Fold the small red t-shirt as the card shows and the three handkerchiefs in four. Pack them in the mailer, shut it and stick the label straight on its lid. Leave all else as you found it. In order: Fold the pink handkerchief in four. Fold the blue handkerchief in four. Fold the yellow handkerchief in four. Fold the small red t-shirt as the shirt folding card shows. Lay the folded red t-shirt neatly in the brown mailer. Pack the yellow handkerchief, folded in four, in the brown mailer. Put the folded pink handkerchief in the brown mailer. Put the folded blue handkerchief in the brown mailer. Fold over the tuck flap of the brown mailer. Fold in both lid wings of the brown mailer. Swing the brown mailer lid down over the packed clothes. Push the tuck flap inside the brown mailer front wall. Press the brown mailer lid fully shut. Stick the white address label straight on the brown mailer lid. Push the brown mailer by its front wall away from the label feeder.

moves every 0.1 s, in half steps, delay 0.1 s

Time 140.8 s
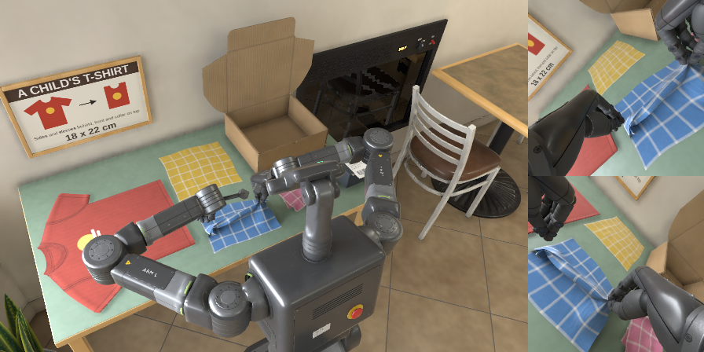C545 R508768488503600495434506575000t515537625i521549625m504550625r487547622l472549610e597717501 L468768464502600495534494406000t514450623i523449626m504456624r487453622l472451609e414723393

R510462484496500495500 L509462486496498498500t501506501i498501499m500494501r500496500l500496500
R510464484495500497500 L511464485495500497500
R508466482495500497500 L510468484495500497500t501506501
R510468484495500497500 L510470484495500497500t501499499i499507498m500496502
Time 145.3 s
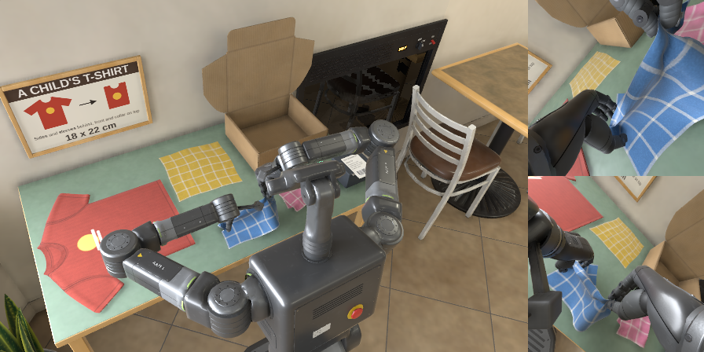C545 R512754481508599489434514574000t515537625i521549625m504550625r487547622l472549610e597709500 L481783472500600500518500402036t515479624i521427625m504428626r487427622l472424609e419732403

Li500504500m500506500r500506500l500504500
Lt500496500i500504500m500506499r500506500l500505500
Lt500496500i500504500m500506500r500506500l500505500
Lt500496500i500504500m500505500r500506500l500505500
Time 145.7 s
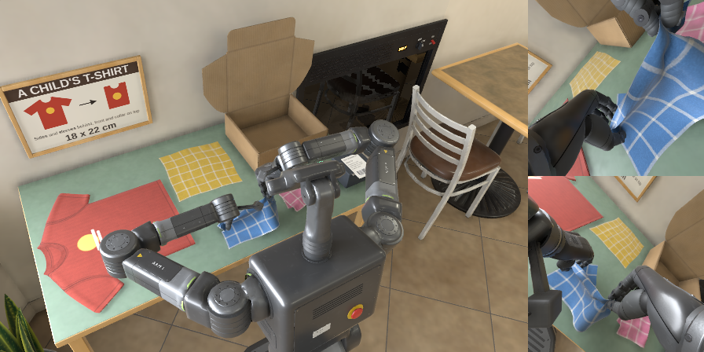C545 R512754481508599488434514574000t515537625i521549625m504550625r487547622l472549610e597709500 L480783472500600500518500402023t515472624i521433625m504436625r487435622l472431610e419732403

Lt500496500i500504500m500505500r500506500l500506500
Lt500496500i500504500m500506500r500506500l500506500
Lt500496500i500504500m500505500r500506500l500506500
Lt500496500i500505500m500505500r500506499l500506500
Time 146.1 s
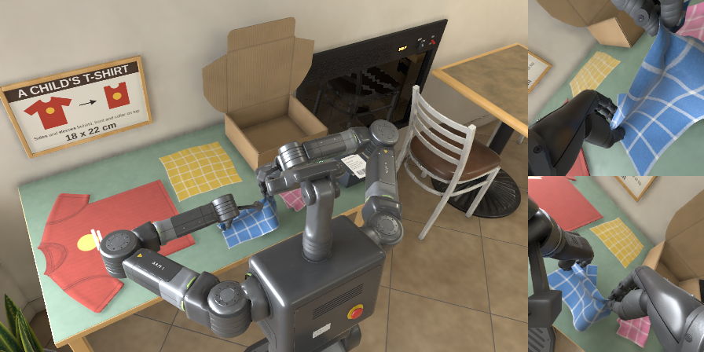C545 R512754481508599488434514574000t515537625i521549625m504550625r487547622l472549610e597709500 L480783472500600500518500402012t515468624i521438625m504443626r487443622l472438610e419732403

Lt500496500i500505500m500506500r500506499l501506500
Lt500495500i500505500m500506500r500506500l501506500
Lt500495500i500505500m500506500r500505500l500506500
Lt500495500i500505500m500506500r500505500l500506500
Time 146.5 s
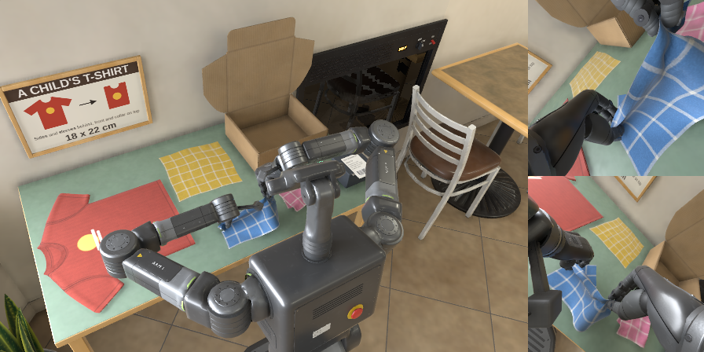C545 R512754481508599489434514574000t515537625i521549625m504550625r487547622l472549610e597709500 L480783472500600500518500402001t515462625i521444625m504450626r487450622l472446610e419732403

Lt500495500i500505500l500505499
Lt500493500i500506500m500503499
Lt500494499i499507498
Li499505498
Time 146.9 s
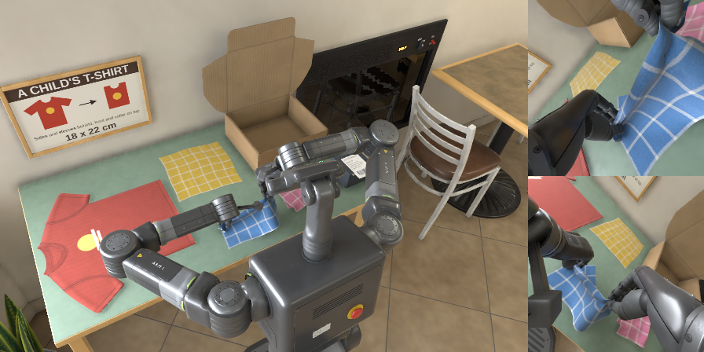C545 R512754481508599489434514574000t515537625i521549625m504550625r487547622l472549610e597709500 L480783472500600500518500402000t515462626i522447626m504451627r487453622l472451609e419732403

Lt501489496i499506498m500505497
Lt502483495i499507498m501506497
Lt502481494i499509497m501506497
Lt502482494
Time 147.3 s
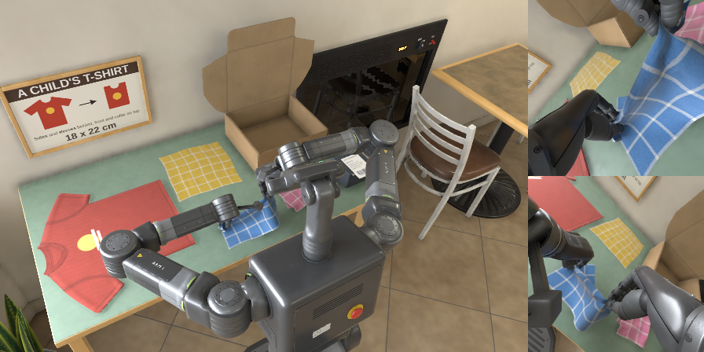C545 R512754481508599489434514574000t515537625i521549625m504550625r487547622l472549610e597709500 L480783472500600500518500402000t515461626i521448626m504451627r487453622l472451609e419732403

hold
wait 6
L496490493500498500500
L493482485499498498500
L490476482496496498500e491478487
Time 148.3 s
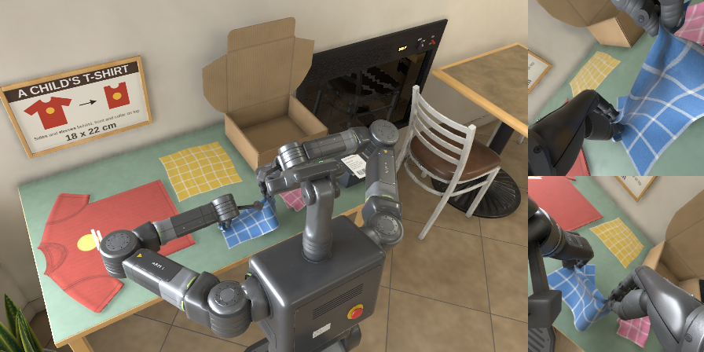C545 R512754481508599488434514574000t515537625i521549625m504550625r487547622l472549610e597709500 L480782471500600500519500402000t515461626i521448626m504451627r487453622l472451609e418731402

L489472481496496498500
L487466479496494498500
L489464478496494498500
L492458478495494497500
